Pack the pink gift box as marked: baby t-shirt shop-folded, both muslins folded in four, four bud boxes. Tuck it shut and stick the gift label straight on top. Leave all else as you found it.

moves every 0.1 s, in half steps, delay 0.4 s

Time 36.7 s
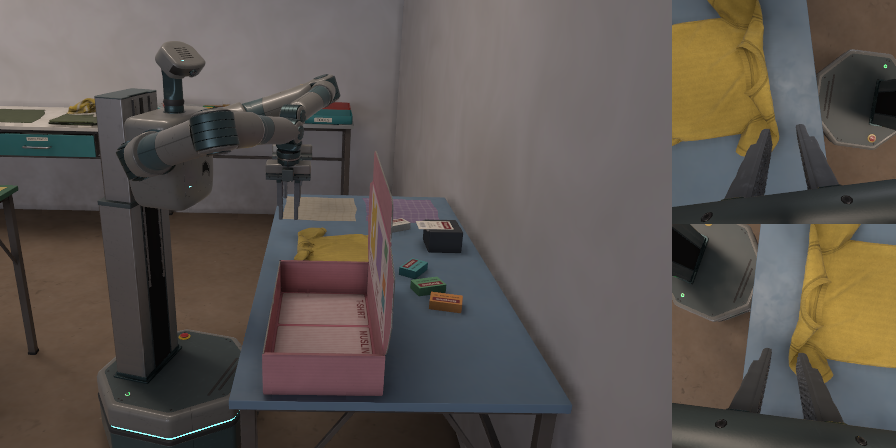C520 R472656675499600508600501502033e434575595 L471656725500599486400500498033e494579816

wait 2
R499498502500496500500 L504498501500504500503
R499498502500492500504e504496505 L516498502500508500506
R499498502498482499500 L534500501503518500500
R499500504498474499508 L553500500503526500505
R501502506498464499500 L570500498504536498500
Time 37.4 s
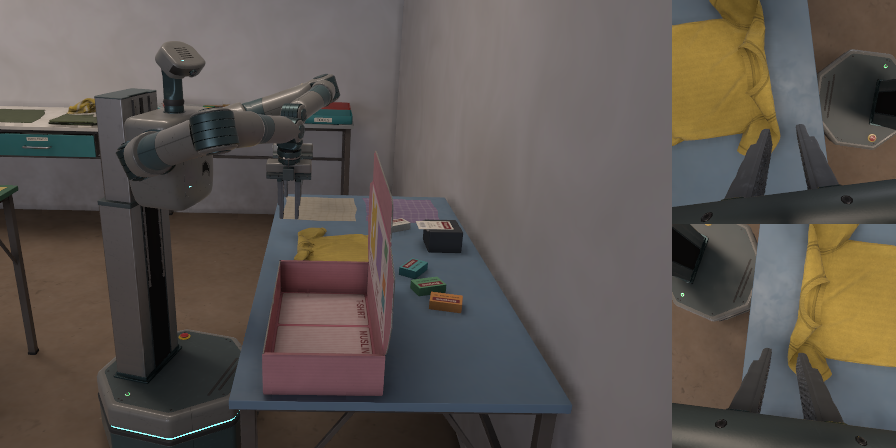C520 R473656674499600507600500502033e434575595 L472656725501599486400500498033e494579816

R501502508498458499504 L581500497502542497505
R503502510498456499500 L583502494502544497500
R503504512498454499503 L583502494502546497505e509520489
R505506514498454499500 L581502490504546498500
R506506515498454499504 L580502488505546496505
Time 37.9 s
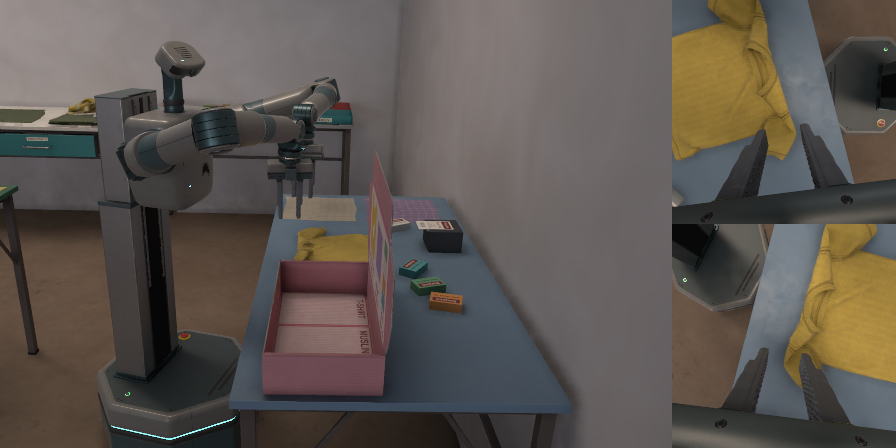C520 R473656675499600507598500518045e435575596 L481656725498599488401500515049e494581817

R508508516498454499500 L577502486504546495500
R508508519498454499503e524510521 L575502488504546495505
R508510519497454500500 L572504485502546497500
R510510520498454499504 L571504487504546495505
R510512520498454499500 L568504484504546495500
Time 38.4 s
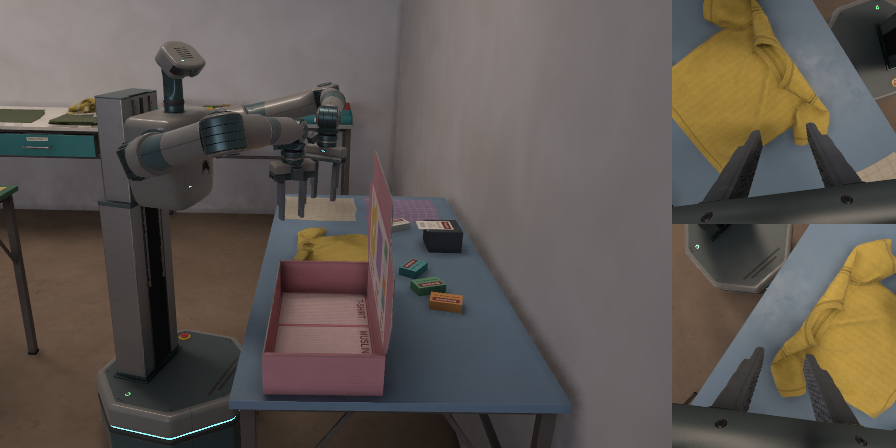C520 R474657678498600505587500549052e439578598 L499657724496600491411500546059e496586815

R511512521498454499500 L566506483504546495505
R512514524498454499500 L564508479502546497500
R516516528498454499505 L564514473502546497504
R520522536500454497500 L563522461501546496500e513516434
R527530541500454497500 L562532449502548494505
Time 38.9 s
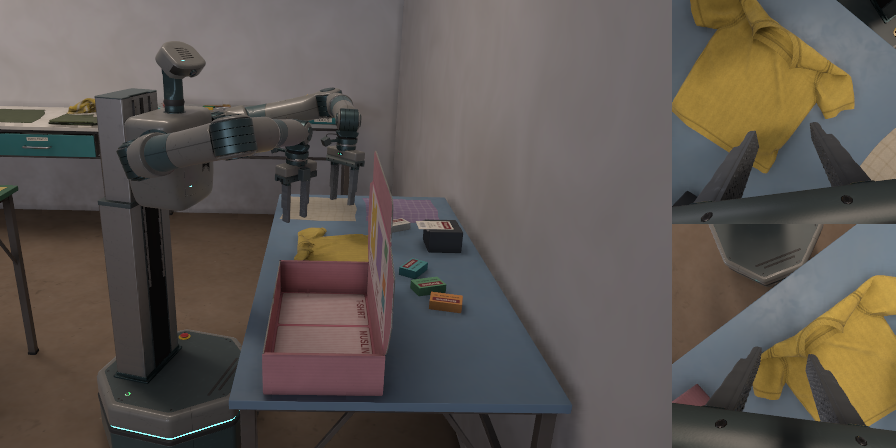C520 R477660682497600503566500575059e444580603 L514658721495600495431500572074e499590808

R530536543500454497500e540526546 L558540439502548494500
R530542546500454497504 L554550433502546494504
R530548543500454497500 L546558434499546494500
R525554540500454497500 L538564441499546494503
R521562529500458497500 L526572457499542494500
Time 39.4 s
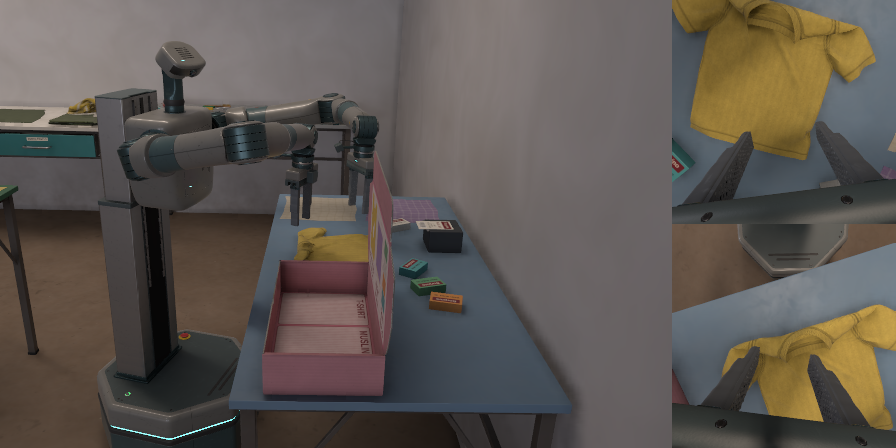C520 R481664688497600501538500593064e450584609 L528662713496600498459500591083e501593797

R512568520500462497500 L516578472499536494500
R505574509500474497500 L508582486501524496500
R501574506 L502582494
R499560502 L500566497
R497542500e504526501 L497548500
